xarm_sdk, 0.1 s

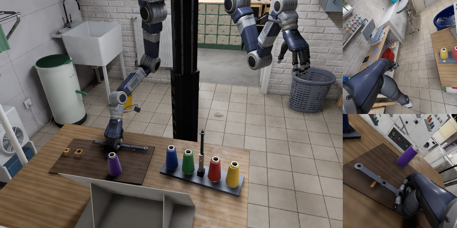R 318 -474 894, 1 -1 -100, 90 -43 2, 10, tips 18 29 107, 18 64 108, 7 44 64, -10 41 57, -21 40 52. L 514 233 1295, 0 0 -100, -100 0 0, 96, tips 15 12 123, 21 -106 124, 4 -106 125, -13 -107 122, -28 -104 102. Base. Camera 1337 -452 1756, -80 19 -57, 26 96 -4
right.set_servo_cartesian([318.1, -474.5, 894.0, 179.1, 0.0, 64.4])
right.set_gripper_position(86)
right.move_thumb(17.8, 28.8, 106.7)
right.move_index(17.8, 63.6, 107.8)
right.move_middle(6.5, 43.6, 64.4)
right.move_ring(-9.8, 41.2, 57.4)
right.move_little(-21.4, 40.4, 52.3)
left.set_servo_cartesian([514.1, 232.7, 1295.3, 179.9, 0.0, -90.0])
left.set_gripper_position(850)
left.move_thumb(15.0, 12.0, 123.1)
left.move_index(21.1, -105.7, 124.2)
left.move_middle(4.0, -106.2, 125.3)
left.move_ring(-12.6, -106.9, 121.5)
left.move_little(-28.2, -104.4, 102.2)
base.move(0.0, 0.0, 0.0)

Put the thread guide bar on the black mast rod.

right.set_servo_cartesian([325.5, -466.3, 929.3, 179.1, 0.0, 63.9])
right.set_gripper_position(0)
right.move_thumb(17.5, 32.5, 104.4)
right.move_index(18.8, 57.8, 105.2)
right.move_middle(6.5, 44.3, 63.2)
right.move_ring(-9.8, 41.9, 56.1)
right.move_little(-21.4, 41.1, 51.7)
left.set_servo_cartesian([514.1, 232.4, 1295.5, 179.9, 0.0, -90.0])
base.move(-0.2, 0.0, 0.0)
